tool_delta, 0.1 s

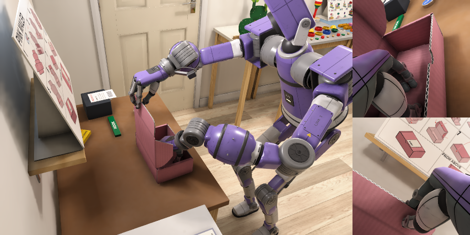R -112 497 753, -35 92 -17, -83 -39 -40, 1, tips 14 35 125, 24 51 126, 6 51 125, -10 41 66. L -6 721 723, -1 100 1, 82 2 -58, 29, tips 15 -28 123, 23 -71 125, 6 -72 125, -10 -41 65. Base. Camera 1538, 1 59 81, 100 -2 0

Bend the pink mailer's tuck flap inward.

R500495501487500500499t505537481i495483492m499485491r500500497 L501504512498500500506t500506502i501499500m500500500r500500500 B500500500
